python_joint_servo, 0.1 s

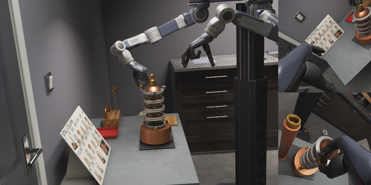R joints 35 70 -81 45 100 -102 -122, 505 -244 331, 0 0 -100, -69 73 0, 19, tips 13 30 124, 25 64 125, 6 64 125, -10 40 61, -21 40 55. L joints 59 71 -67 92 85 -79 -23, 514 229 491, 0 0 -100, -64 77 0, 96, tips 15 12 123, 24 -106 124, 6 -106 125, -10 -41 66, -21 -39 60. Torso joints 810. Base. Camera 1533 1309 753, -53 -81 -24, -83 56 -8
right.servo_j([0.610, 1.214, -1.405, 0.788, 1.739, -1.787, -2.130])
right.gripper.move(0.019)
right.move_thumb(0.013, 0.030, 0.124)
right.move_index(0.025, 0.064, 0.125)
right.move_middle(0.006, 0.064, 0.125)
right.move_ring(-0.010, 0.040, 0.061)
right.move_little(-0.021, 0.040, 0.055)
left.servo_j([1.029, 1.239, -1.163, 1.612, 1.488, -1.374, -0.405])
left.gripper.move(0.096)
left.move_thumb(0.015, 0.012, 0.123)
left.move_index(0.024, -0.106, 0.124)
left.move_middle(0.006, -0.106, 0.125)
left.move_ring(-0.010, -0.041, 0.066)
left.move_little(-0.021, -0.039, 0.060)
torso.move(0.810)
base.move(0.000, 0.000, 0.000)

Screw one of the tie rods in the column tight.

right.servo_j([0.808, 1.135, -1.366, 1.011, 1.734, -1.581, -1.696])
right.gripper.move(0.004)
right.move_thumb(0.019, 0.059, 0.112)
right.move_index(0.022, 0.049, 0.120)
right.move_middle(0.005, 0.052, 0.119)
right.move_ring(-0.010, 0.041, 0.058)
right.move_little(-0.021, 0.040, 0.053)
left.servo_j([1.028, 1.242, -1.161, 1.613, 1.490, -1.376, -0.403])
left.move_thumb(0.015, 0.012, 0.122)
left.move_index(0.024, -0.107, 0.124)
left.move_ring(-0.010, -0.041, 0.065)
torso.move(0.808)
